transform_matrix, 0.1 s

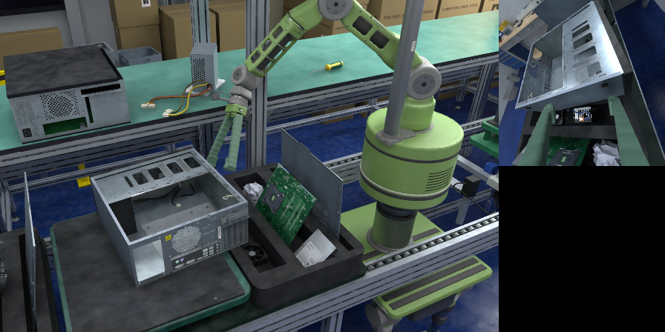R 204 709 1001, -39 50 -78, 91 9 -40, 140. Camera -1045 1199 1846, 76 -37 -53, -44 -90 0
matrix: 0.124 0.913 -0.388 0.204 0.863 0.093 0.496 0.709 0.489 -0.397 -0.777 1.001; gripper: 0.140

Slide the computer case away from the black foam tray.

matrix: 0.125 0.913 -0.388 0.204 0.863 0.093 0.496 0.709 0.490 -0.397 -0.777 0.982
